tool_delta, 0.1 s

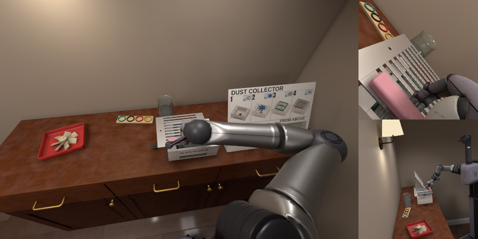R 22 483 361, -1 100 6, -15 -6 99, 19, tips 13 22 104, 19 54 106, 5 54 105, -8 36 47. Base. Head -33 46. Camera 1485, 0 72 70, 100 0 0

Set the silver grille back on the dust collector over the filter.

R462503516499500502486t502524491i498487495m500489495r500500500 B500500500
